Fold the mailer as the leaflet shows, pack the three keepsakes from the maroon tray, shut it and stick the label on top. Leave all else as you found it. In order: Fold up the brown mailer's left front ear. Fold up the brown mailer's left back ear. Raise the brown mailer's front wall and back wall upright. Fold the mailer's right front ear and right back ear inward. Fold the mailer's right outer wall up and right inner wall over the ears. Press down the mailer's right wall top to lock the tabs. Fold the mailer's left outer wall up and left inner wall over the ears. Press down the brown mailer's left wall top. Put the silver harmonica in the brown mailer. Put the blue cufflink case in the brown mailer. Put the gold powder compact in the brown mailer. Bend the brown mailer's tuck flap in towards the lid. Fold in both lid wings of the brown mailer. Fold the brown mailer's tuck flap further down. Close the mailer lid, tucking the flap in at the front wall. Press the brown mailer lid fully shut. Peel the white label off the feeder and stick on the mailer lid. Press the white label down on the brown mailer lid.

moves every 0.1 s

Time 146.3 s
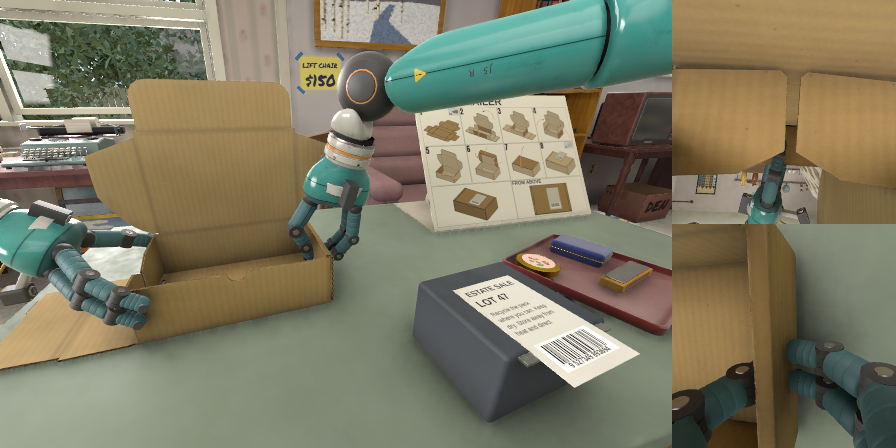C523 R488551341471595511591524535004t500488644i512509644m488509644e573483305 L440550324581553526468502595126t500586637i512421643m488418640e378493240

Rt500516492i500493498m500492497 L489495495t500503498i500497500m500495498
Rt500515493m500492498 L487493495t500508495i500493497m500489496
Rt500514493i500494498m500493498 L487493496500500501500t500507496i500489493m500488495
L488495496i500491493
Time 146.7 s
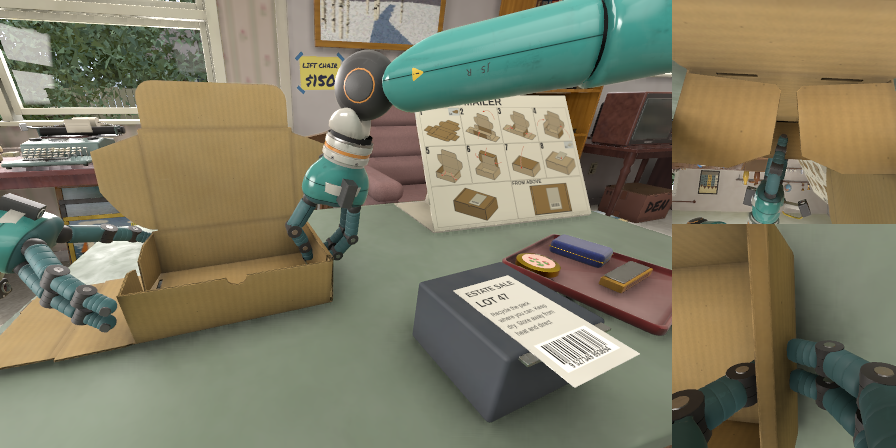C523 R488551341472595510591523535004t500488645i512509645m488509645e573483306 L435548322581553526469501595126t500593632i512413640m488407635e376491237

L488496496500500501500t500498502i500499498m500502501
L488496496m500503501
Rm500493498 L486496495501501501500t500496503i500505503m500510506
Rt500513494i500495499 L483495494501501502500t500497503i500504503m500505503
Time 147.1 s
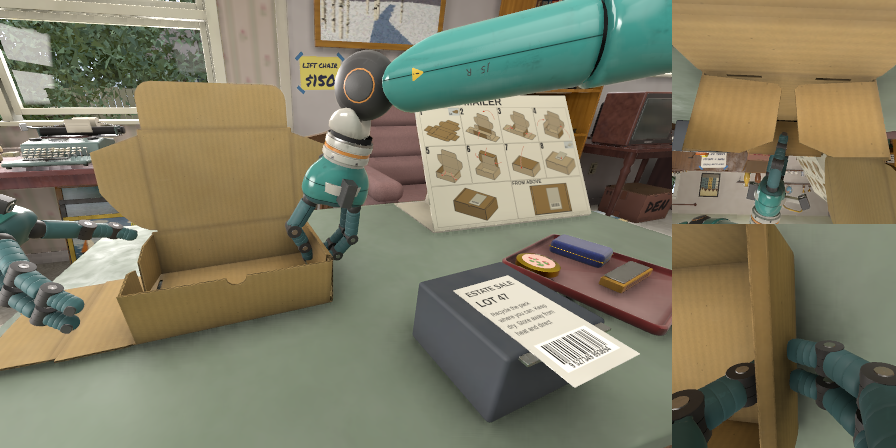C523 R488551341472595510591523535004t500488645i512509645m488510645e573483306 L430546320580554526469500595126t500592634i512412637m488408635e374489234

L483495494501500502500t500497503i500504503m500507505
L485494494502501502500t500496503i500504503m500506504
L488494493504502503500t500494504i500504503m500506504
L490493493506503504500t500494504i500505503m500506504
